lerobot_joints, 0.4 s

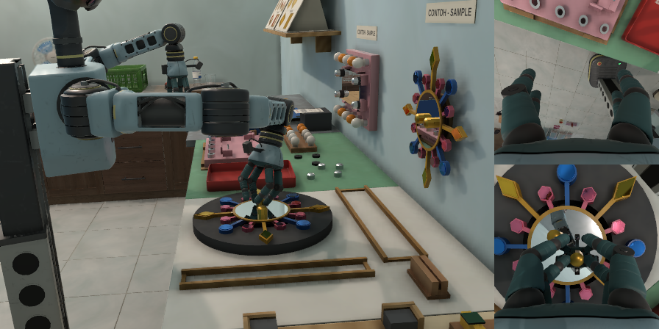R joints 90 34 -101 87 -79 102 115, 437 -189 62, -37 -20 -91, -48 88 0, 18, tips 19 -17 131, 19 17 131, -19 18 131, -19 -17 131. L joints 153 84 -132 112 103 -106 118, 383 395 227, 0 0 -100, 0 -100 0, 112, tips 19 66 131, 19 -66 131, -19 -66 131, -19 66 131. Torso joints 710. Base. Camera 53 -1240 488, 31 90 -29, 94 -34 -4
{"right_j1.pos": 90.3, "right_j2.pos": 34.1, "right_j3.pos": -100.6, "right_j4.pos": 87.3, "right_j5.pos": -79.4, "right_j6.pos": 102.1, "right_j7.pos": 114.6, "right_grip.pos": 16, "right_thumb_x.pos": 18.6, "right_thumb_y.pos": -17.1, "right_thumb_z.pos": 130.9, "right_index_x.pos": 18.6, "right_index_y.pos": 17.2, "right_index_z.pos": 131.1, "right_middle_x.pos": -18.6, "right_middle_y.pos": 17.8, "right_middle_z.pos": 131.0, "right_ring_x.pos": -18.6, "right_ring_y.pos": -17.0, "right_ring_z.pos": 131.0, "left_j1.pos": 152.5, "left_j2.pos": 83.9, "left_j3.pos": -132.4, "left_j4.pos": 112.4, "left_j5.pos": 103.1, "left_j6.pos": -106.1, "left_j7.pos": 118.0, "left_grip.pos": 100, "left_thumb_x.pos": 18.6, "left_thumb_y.pos": 66.1, "left_thumb_z.pos": 131.0, "left_index_x.pos": 18.6, "left_index_y.pos": -66.1, "left_index_z.pos": 131.0, "left_middle_x.pos": -18.6, "left_middle_y.pos": -66.1, "left_middle_z.pos": 131.0, "left_ring_x.pos": -18.6, "left_ring_y.pos": 66.1, "left_ring_z.pos": 131.0, "t1.pos": 709.8, "forward.pos": 0.0, "left.pos": 0.0, "turn_left.pos": 0.0}

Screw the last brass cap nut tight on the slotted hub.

{"right_j1.pos": 88.7, "right_j2.pos": 43.5, "right_j3.pos": -98.3, "right_j4.pos": 88.6, "right_j5.pos": -68.1, "right_j6.pos": 90.9, "right_j7.pos": 155.9, "right_grip.pos": 17, "right_thumb_x.pos": 18.6, "right_thumb_y.pos": -17.2, "right_thumb_z.pos": 130.9, "right_index_x.pos": 18.6, "right_index_y.pos": 16.6, "right_index_z.pos": 131.1, "right_middle_x.pos": -18.6, "right_middle_y.pos": 10.7, "right_middle_z.pos": 128.6, "right_ring_x.pos": -18.6, "right_ring_y.pos": -9.8, "right_ring_z.pos": 128.4, "left_j1.pos": 152.5, "left_j2.pos": 83.9, "left_j3.pos": -132.4, "left_j4.pos": 112.3, "left_j5.pos": 103.0, "left_j6.pos": -106.1, "left_j7.pos": 117.9, "left_grip.pos": 100, "left_thumb_x.pos": 18.6, "left_thumb_y.pos": 66.1, "left_thumb_z.pos": 131.0, "left_index_x.pos": 18.6, "left_index_y.pos": -66.1, "left_index_z.pos": 131.0, "left_middle_x.pos": -18.6, "left_middle_y.pos": -66.1, "left_middle_z.pos": 131.0, "left_ring_x.pos": -18.6, "left_ring_y.pos": 66.1, "left_ring_z.pos": 131.0, "t1.pos": 710.0, "forward.pos": 0.0, "left.pos": 0.0, "turn_left.pos": 0.0}
